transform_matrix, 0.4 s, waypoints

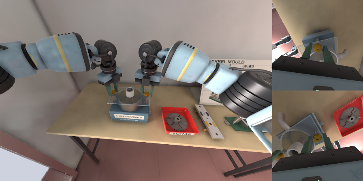R 585 -37 160, 0 -1 -100, -32 -95 1, 36. L 592 140 159, -1 0 -100, 87 -49 0, 36. Base. Head 2 39. Camera 223 4 467, 78 3 -63, 4 -100 0
right matrix: 0.949 -0.316 -0.001 0.585 -0.316 -0.949 -0.006 -0.037 0.001 0.007 -1.000 0.160; gripper: 0.036
left matrix: 0.495 0.869 -0.006 0.592 0.869 -0.495 0.000 0.140 -0.003 -0.005 -1.000 0.159; gripper: 0.036
base: 0.000 0.000 0.000
head: 0.042 0.676

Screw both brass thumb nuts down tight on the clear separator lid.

right matrix: 0.889 0.457 -0.006 0.585 0.457 -0.889 -0.007 -0.037 -0.008 0.004 -1.000 0.160; gripper: 0.000
left matrix: -0.277 0.961 -0.006 0.592 0.961 0.277 0.000 0.140 0.002 -0.005 -1.000 0.159; gripper: 0.000
